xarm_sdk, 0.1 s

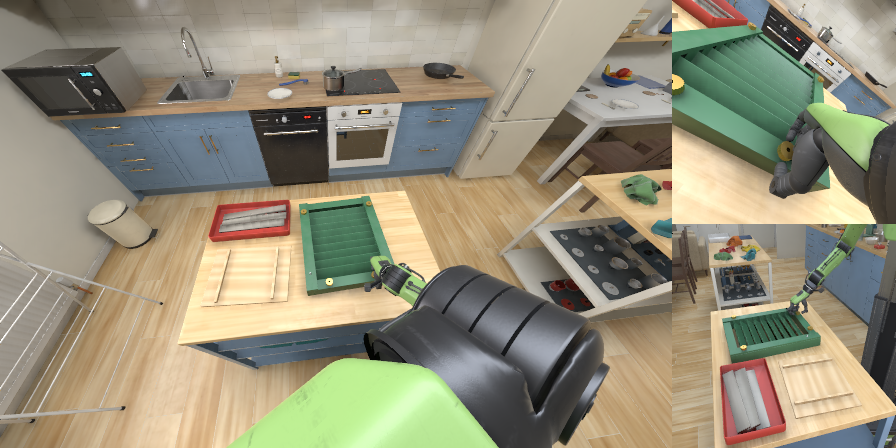R 325 -368 42, 0 0 -100, 88 -48 0, 23, tips 17 21 106, 17 73 108, 6 43 75, -10 40 66. Base. Head -35 52. Camera 112 -43 818, 51 -35 -79, -57 -82 0
arm.set_servo_cartesian([324.8, -368.4, 42.1, -179.9, 0.1, 61.4])
arm.set_gripper_position(201)
arm.move_thumb(16.7, 20.7, 106.4)
arm.move_index(16.9, 73.3, 107.9)
arm.move_middle(6.4, 43.4, 74.5)
arm.move_ring(-9.9, 40.1, 66.0)
base.move(0.0, 0.0, 0.0)
head.move(-34.9, 51.9)

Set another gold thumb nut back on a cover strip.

arm.set_servo_cartesian([324.8, -368.5, 42.4, -179.9, 0.1, 61.3])
arm.set_gripper_position(137)
arm.move_thumb(16.7, 25.1, 106.4)
arm.move_index(16.9, 68.0, 107.9)
arm.move_middle(6.4, 43.4, 74.7)
arm.move_ring(-10.0, 40.4, 65.6)
base.move(0.1, 0.0, 0.0)
head.move(-34.8, 51.9)
